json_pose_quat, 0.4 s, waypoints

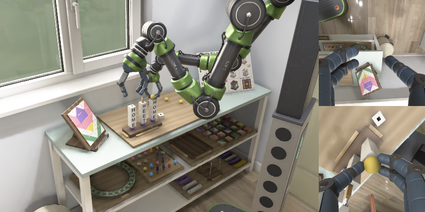R 612 -25 208, -8 -4 -100, -88 -46 9, 19, tips 0 -19 144, 12 17 146, -12 17 146. L 386 449 498, 6 4 -100, 39 92 6, 43, tips 0 30 146, 12 -30 146, -12 -29 146. Base. Camera -297 1341 1075, 46 -74 -49, -84 -55 3
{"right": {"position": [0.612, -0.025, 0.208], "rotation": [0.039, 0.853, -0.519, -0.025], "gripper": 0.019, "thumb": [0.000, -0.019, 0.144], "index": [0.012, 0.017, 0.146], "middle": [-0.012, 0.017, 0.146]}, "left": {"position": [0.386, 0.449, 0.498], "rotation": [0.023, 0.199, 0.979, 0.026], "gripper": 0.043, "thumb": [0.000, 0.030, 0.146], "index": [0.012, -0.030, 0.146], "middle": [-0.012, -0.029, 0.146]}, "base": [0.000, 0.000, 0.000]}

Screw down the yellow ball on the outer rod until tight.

{"right": {"position": [0.612, -0.025, 0.209], "rotation": [0.042, 0.897, -0.439, -0.022], "gripper": 0.027, "thumb": [0.000, -0.024, 0.144], "index": [0.012, 0.021, 0.146], "middle": [-0.012, 0.022, 0.146]}, "left": {"rotation": [0.023, 0.199, 0.979, 0.025], "index": [0.012, -0.029, 0.146], "middle": [-0.012, -0.028, 0.146]}}
